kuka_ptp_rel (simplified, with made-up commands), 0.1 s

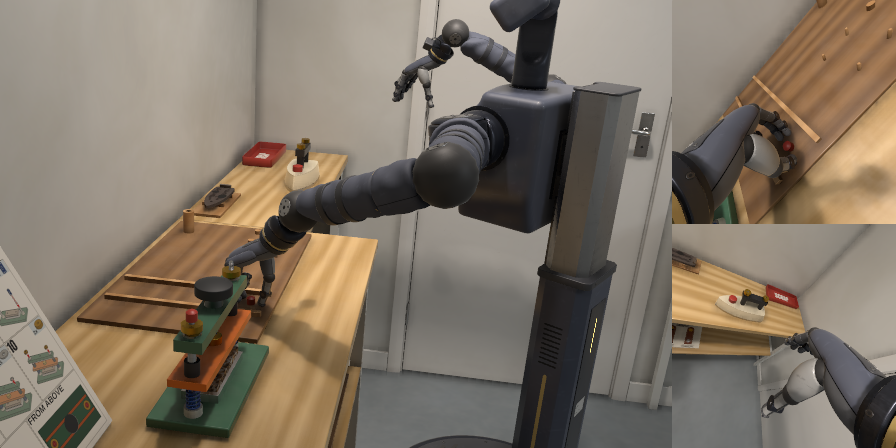R joints 90 66 -62 107 -105 88 -142, 539 -324 279, 0 0 -100, 100 1 0, 96, tips 15 -12 123, 21 106 124, 4 106 125, -13 107 122, -28 104 102. L joints 78 121 -105 125 58 -33 36, 307 525 25, 0 -1 -100, -96 -27 1, 31, tips 15 -24 125, 24 -70 125, 6 -70 126, -10 -40 66, -22 -39 59. Torso joints 673. Base. Camera -587 1397 621, 59 -74 -33, -77 -64 6

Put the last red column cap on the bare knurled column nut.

L: GRIP(29.3)
L: SET_thumb({thumb_x -0.1, thumb_y -2.5, thumb_z 0.0})
L: SET_index({index_x 0.0, index_y 2.0, index_z 0.0})
L: SET_middle({middle_x 0.0, middle_y 3.3, middle_z 0.0})
